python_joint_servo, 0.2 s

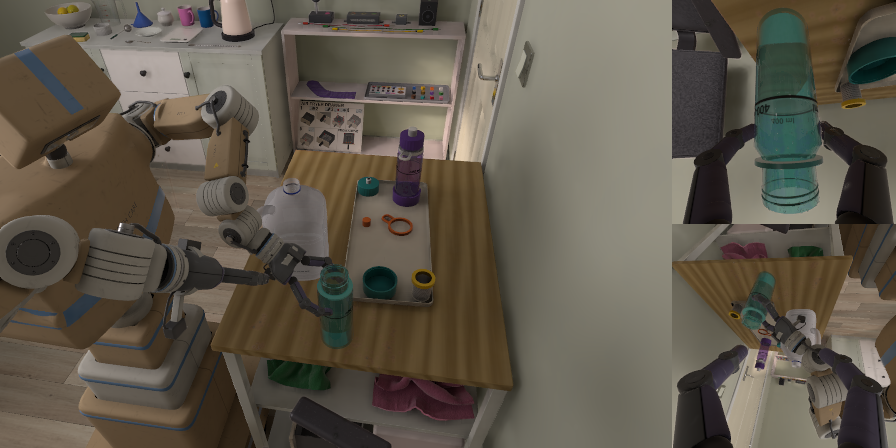R joints 141 49 -102 102 -57 43 -7, 414 -176 336, 20 64 -75, -98 15 -13, 84, tips 0 -51 146, 0 50 147. L joints 115 -12 -115 86 -59 -32 86, 547 -41 141, 80 -18 -57, 22 98 0, 65, tips 0 45 146, 0 -37 146. Torso joints 393. Base. Camera 658 -609 847, -13 74 -66, 99 15 -3
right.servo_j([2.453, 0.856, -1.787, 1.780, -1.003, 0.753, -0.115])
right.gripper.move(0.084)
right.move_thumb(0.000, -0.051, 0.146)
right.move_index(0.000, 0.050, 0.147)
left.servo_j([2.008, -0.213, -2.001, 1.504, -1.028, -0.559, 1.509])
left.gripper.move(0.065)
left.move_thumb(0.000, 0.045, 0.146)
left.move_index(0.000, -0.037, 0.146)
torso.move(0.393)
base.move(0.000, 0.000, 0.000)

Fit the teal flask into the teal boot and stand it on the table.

left.servo_j([2.017, -0.209, -1.993, 1.509, -1.036, -0.552, 1.510])
left.gripper.move(0.050)
left.move_thumb(0.000, 0.008, 0.136)
left.move_index(0.000, 0.015, 0.123)
